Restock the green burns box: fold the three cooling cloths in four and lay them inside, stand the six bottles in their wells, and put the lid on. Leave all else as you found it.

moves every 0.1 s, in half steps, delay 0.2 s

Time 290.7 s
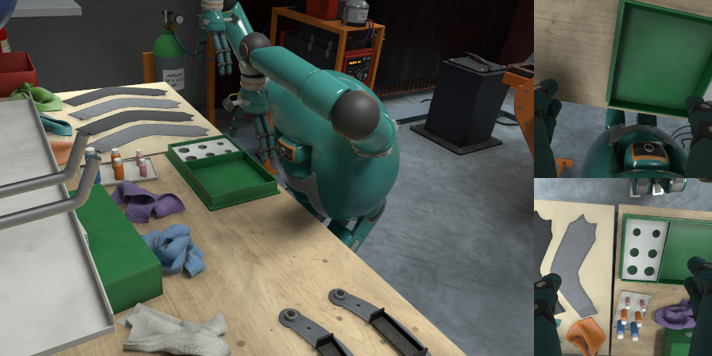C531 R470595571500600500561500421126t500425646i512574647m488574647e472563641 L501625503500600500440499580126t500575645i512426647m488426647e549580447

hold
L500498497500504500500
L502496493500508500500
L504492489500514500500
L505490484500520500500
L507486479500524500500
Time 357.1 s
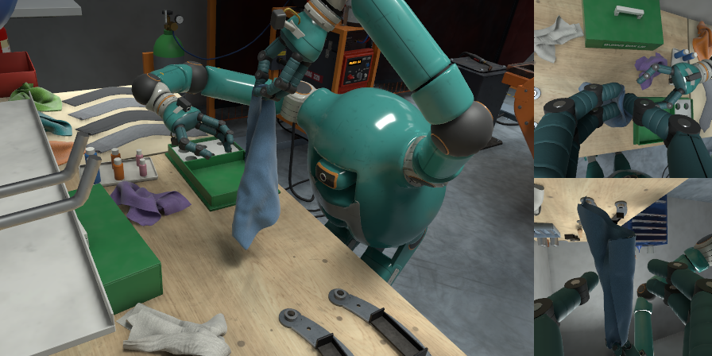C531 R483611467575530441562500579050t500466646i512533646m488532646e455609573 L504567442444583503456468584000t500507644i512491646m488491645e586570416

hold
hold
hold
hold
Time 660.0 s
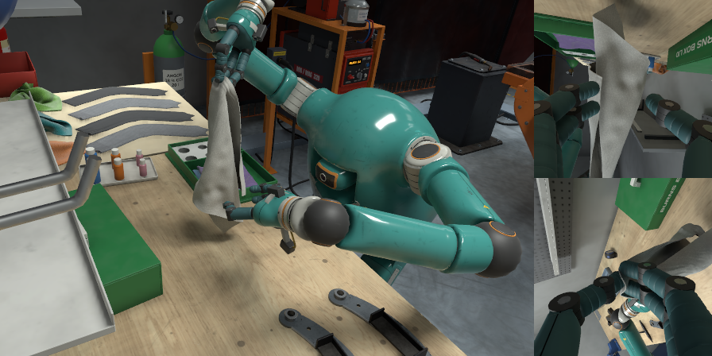C531 R484569461470564430525576560000t500496644i512505646m488506646e470573556 L499621434444535575421505439048t500533645i512468646m488468646e604616396

R489500496500488500500 L503498510503500498500t500500501i500501500m500501500
R490500497500486500500 L503498510503500498500t500499500i500501500
R490500497498486501500 L502498509503500498500t500501500
R490500497497488500500 L502498509503500498500
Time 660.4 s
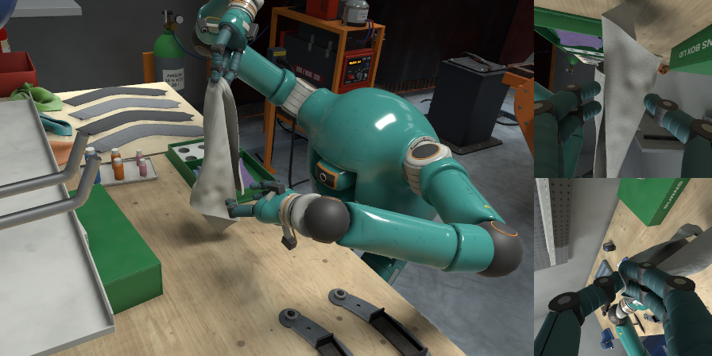C531 R482570460477565427519576562000t500496644i512505646m488506646e468576557 L499621436445535576421508439045t500531646i512469647m488469647e605615396

R489502499500488500500 L502498509503498498500i500501500m500501500
R490500497500486500500 L502498509
R489500496500486500500 L503498508503500498500t500499500
R489500496500488500500 L503498508i500501500
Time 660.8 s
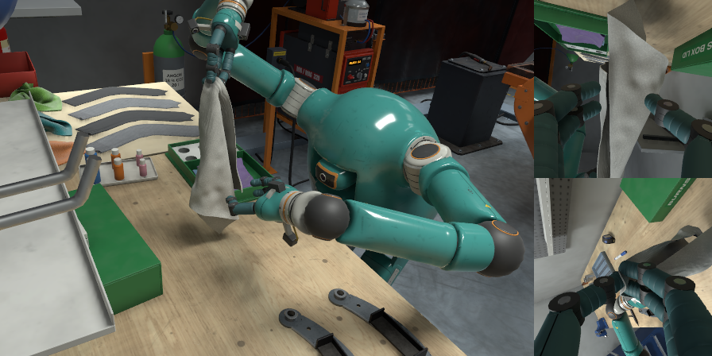C531 R480570459485564425512577563000t500496644i512504646m488506646e467579558 L500620438445534576422511439045t500532646i512469647m488470647e605615396

R490500497500488500500 L502498509504500499500
R490500497500488500500 L502498509504498499500m500501500
R489500496500488500500 L502498509503498498500t500499500i500501500
R491500495500486500500 L502498509503500498500
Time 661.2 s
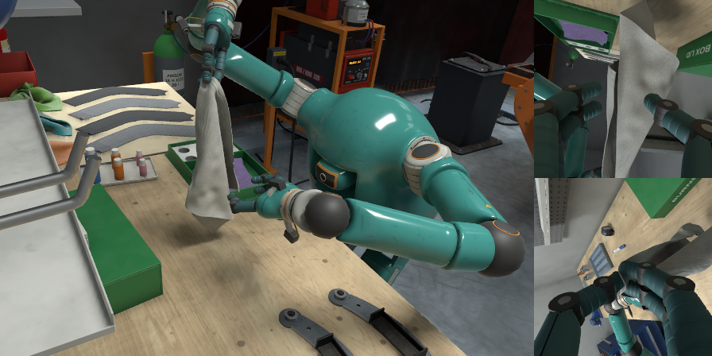C531 R478570459491564424507577564000t500496644i512504646m488506646e466580558 L500620440445533577422513439044t500531646i512470647m488470647e605615396

R490500497500486500500 L502498509503500498500
R490502497500488500500 L502498509503500498500i500501500m500501500
R490500497500488500500 L503498510503500498500t500499500
R490500497500488500500 L503498510503500498500
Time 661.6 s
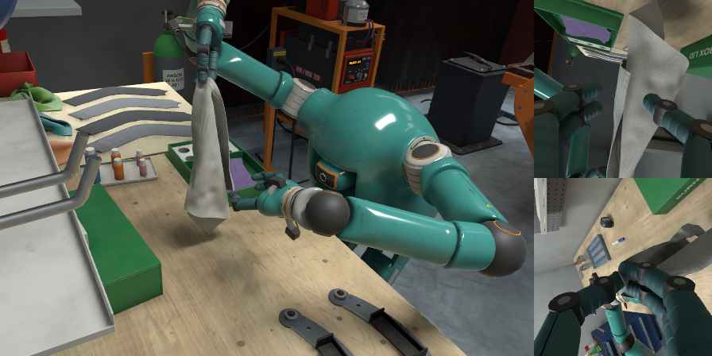C531 R476570458499564423500577564000t500496644i512504646m488506646e465583557 L501620442445532577423516439042t500530646i512471647m488471647e606615396

R490500497500490500500 L501500507
R493500498500492500500 L501500504502500499500
R496500498500494500500 L501500504
hold
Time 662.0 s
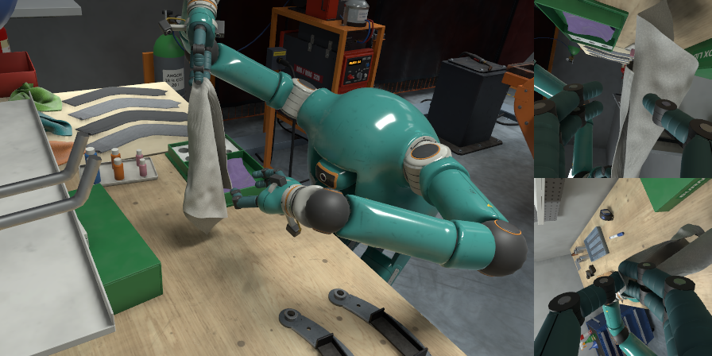C531 R474570457505564424495576564000t500496644i512504646m488506646e464584556 L501619444446531578423518439041t500529646i512471647m488471647e606615396

hold
R500500500
hold
hold
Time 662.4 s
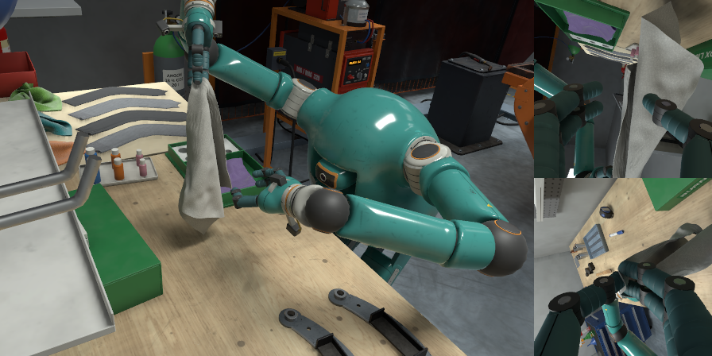C531 R474570457507564424494576564000t500496644i512504646m488506646e464584555 L501619444446531578423519439041t500529646i512471647m488471647e606615396

hold
hold
hold
hold
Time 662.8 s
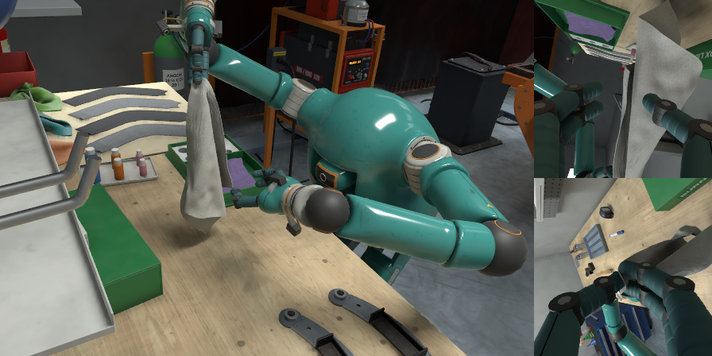C531 R474570457507564424494576564000t500496644i512504646m488506646e464584555 L501619444446531578423519439041t500529646i512471647m488471647e606615396

hold
hold
hold
hold
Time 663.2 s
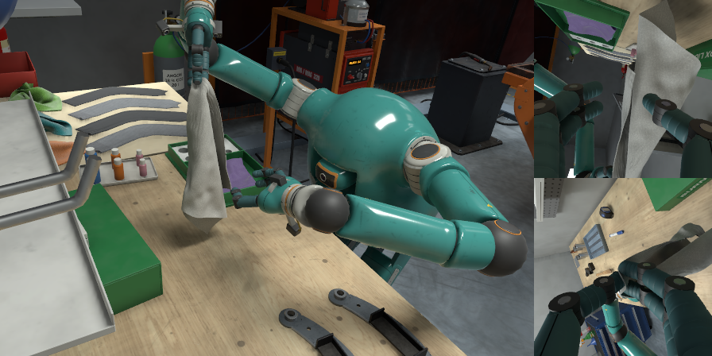C531 R474570457507564424494576564000t500496644i512504646m488506646e464584555 L501619444446531578423519439041t500529646i512471647m488471647e606615396

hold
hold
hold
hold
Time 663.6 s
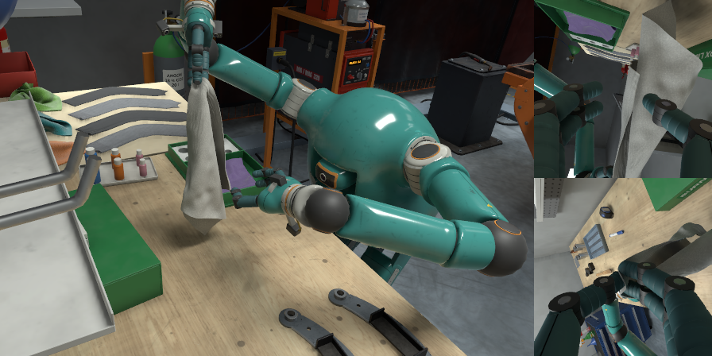C531 R474570457507564424494576564000t500496644i512504646m488506646e464584555 L501619444446531578423519439041t500529646i512471647m488471647e606615396

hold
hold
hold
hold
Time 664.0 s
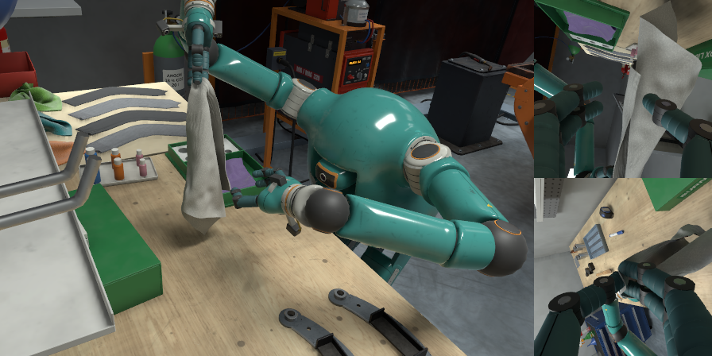C531 R474570457507564424494576564000t500496644i512504646m488506646e464584555 L501619444446531578423519439041t500529646i512471647m488471647e606615396

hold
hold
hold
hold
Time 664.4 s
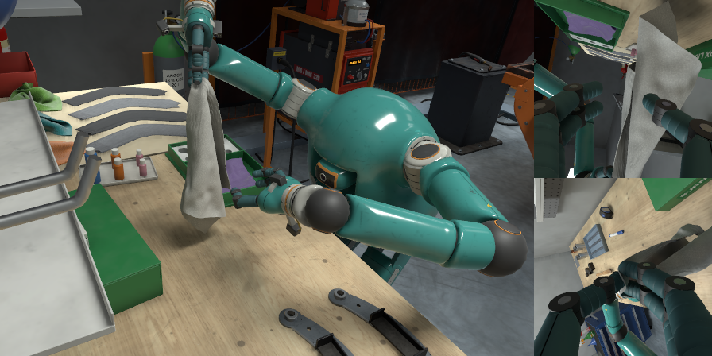C531 R474570457507564424494576564000t500496644i512504646m488506646e464584555 L501619444446531578423519439041t500529646i512471647m488471647e606615396

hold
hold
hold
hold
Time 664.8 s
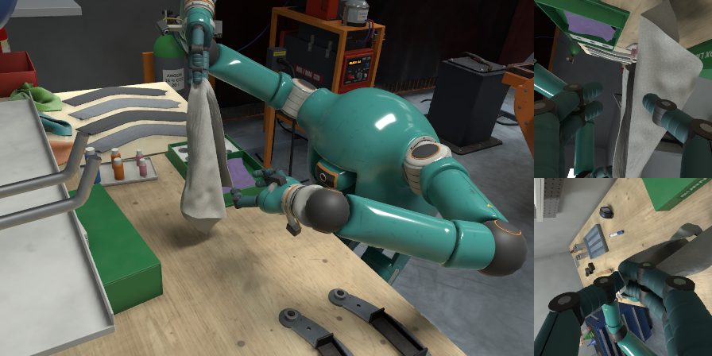C531 R474570457507564424494576564000t500496644i512504646m488506646e464584555 L501619444446531578423519439041t500529646i512471647m488471647e606615396

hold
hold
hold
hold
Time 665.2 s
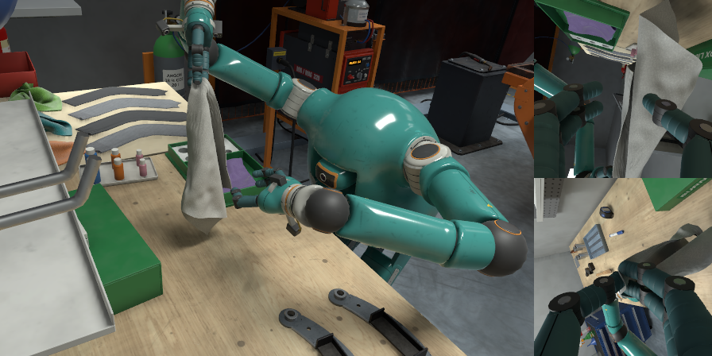C531 R474570457507564424494576564000t500496644i512504646m488506646e464584555 L501619444446531578423519439041t500529646i512471647m488471647e606615396

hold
L498500504t500499500i500501500
L496502508t500498500i500503500m500503500
L494504512t500496499i500503499
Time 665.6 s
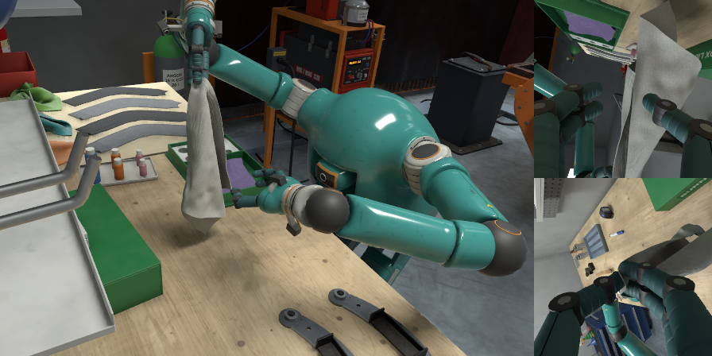C531 R474570457507564424494576564000t500496644i512504646m488506646e464584555 L501619444446531578423519439041t500529646i512471647m488471647e606615396

L492506516t500497500i500503500m500503500
L492508519t500497500
L490508520t500494499i500505499m500505499
L489508521t500499500i500501500m500501500
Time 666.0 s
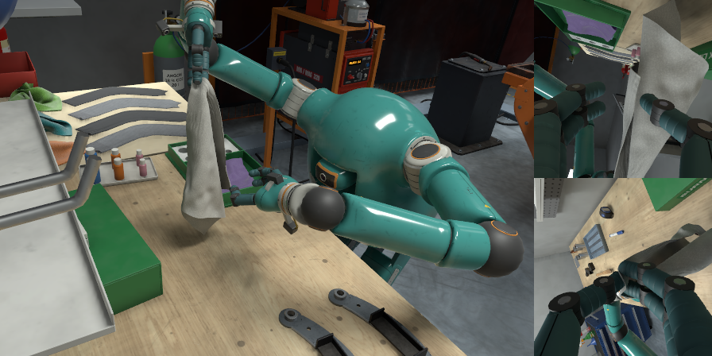C531 R474570457507564424494576564000t500496644i512504646m488506646e464584555 L499621448446531578423519439034t500526645i512475647m488474646e604616396

L488508520t500496499i500504499m500504499
L488508520t500501501i500501501m500501501
L488508520t500497500i500502500m500502500
L488508517t500501501i500499501m500499501
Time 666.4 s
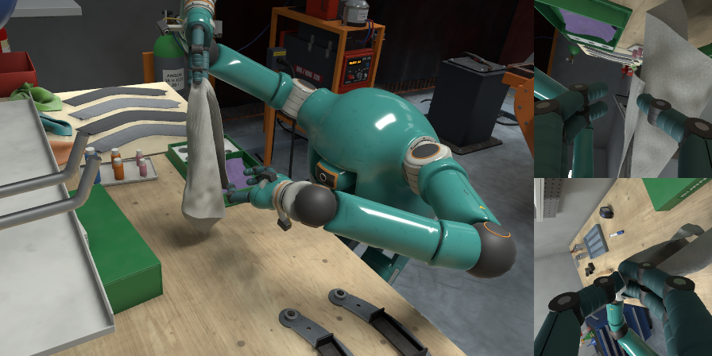C531 R474570457507564424494576564000t500496644i512504646m488506646e464584555 L497622452446531578423519439028t500522645i512478646m488478646e601616396

L489506516i500500501m500501500
L491504512i500500501m500500501
L493504508i500501500m500501500
L496502505
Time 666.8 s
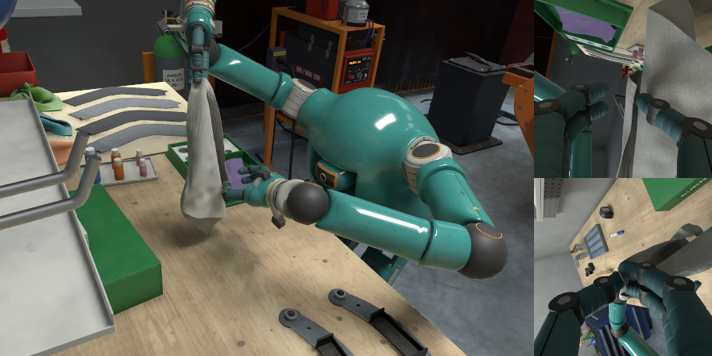C531 R474570457507564424494576564000t500496644i512504646m488506646e464584555 L494624455446531578423519439028t500523646i512477647m488478647e599617396

hold
hold
hold
hold
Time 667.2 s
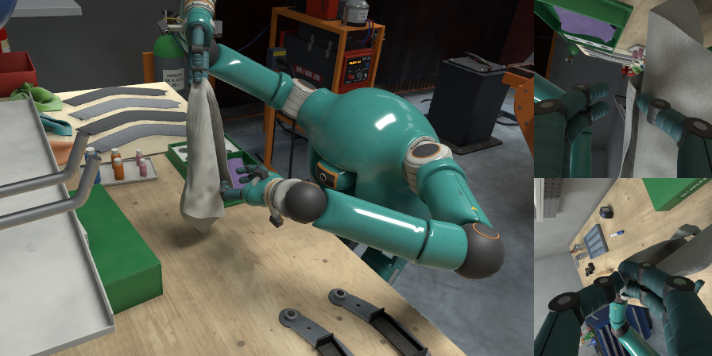C531 R474570457507564424494576564000t500496644i512504646m488506646e464584555 L494624456446531578423519439028t500523646i512478647m488478647e598617396

hold
hold
hold
hold
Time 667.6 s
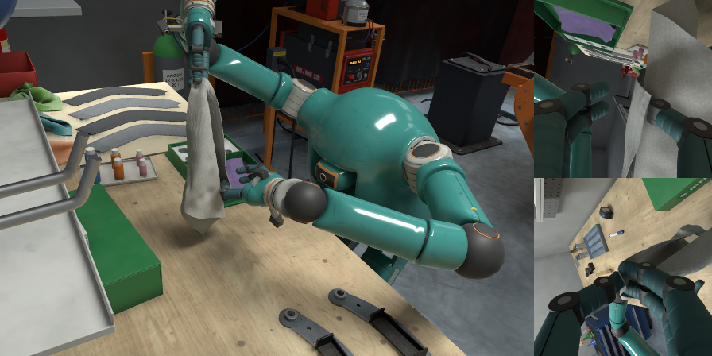C531 R474570457507564424494576564000t500496644i512504646m488506646e464584555 L494624456446531578423519439028t500523646i512478647m488478647e598617396

L499500498t500497499i500503499m500502499
Lt500493498i500505499m500505499
L499500498t500498500i500501500m500501500
L498502497t500496499i500503499m500503499
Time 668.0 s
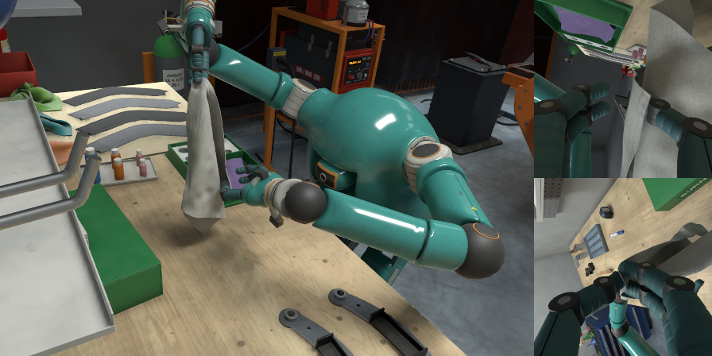C531 R474570457507564424494576564000t500496644i512504646m488506646e464584555 L494624456446531578423519439024t500521645i512480646m488480646e598617396

Lt500499501i500502500m500502500
L497500500t500499500i500501500m500501500
L497500500t500496499i500504499m500503499
Lt500496501i500504501m500503501
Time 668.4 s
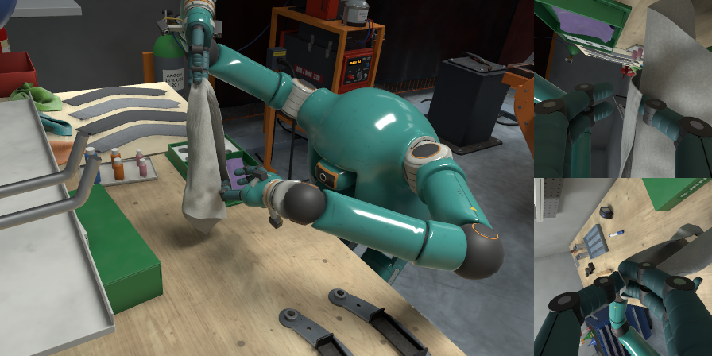C531 R474570457507564424494576564000t500496644i512504646m488506646e464584555 L493624455446531578423519439018t500518645i512482646m488482646e597618396

L498500497
L498500497t500497501i500503501m500503501
Lt500495500i500505500m500505500
L497500500t500494500i500506500m500505500
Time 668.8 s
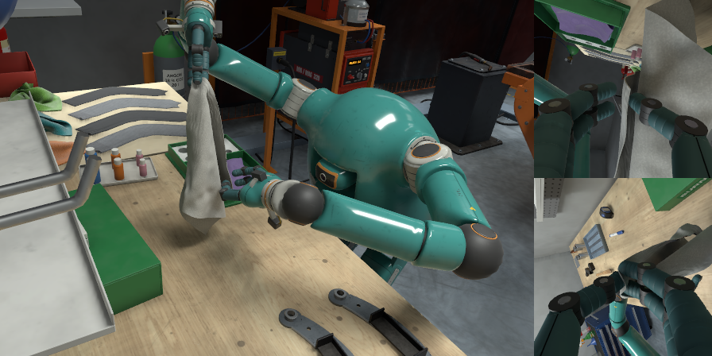C531 R474570457507564424494576564000t500496644i512504646m488506646e464584555 L493624455446531578423519439012t500514646i512486647m488485647e597618396

Lt500495500i500506500m500505500
Lt500495500i500506500m500505500
Lt500495500i500506500m500505500
Lt500495500i500506500m500505500
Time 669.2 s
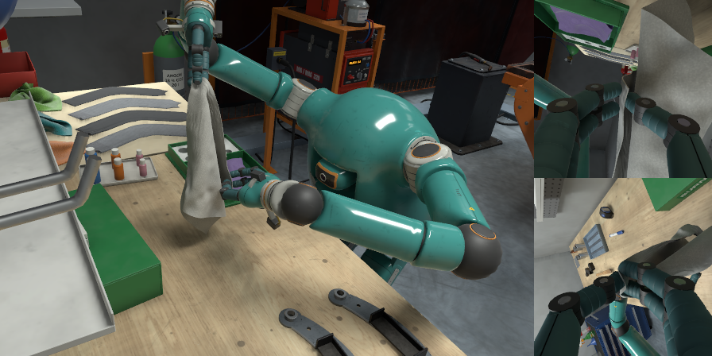C531 R474570457507564424494576564000t500496644i512504646m488506646e464584555 L492624455446531578423519439001t500508646i512492647m488490647e597618396

Lt500494499i500507499m500506499
Lt500496499m500507499
Lt500497498m500507499
Lt500492497i500507497m500505498
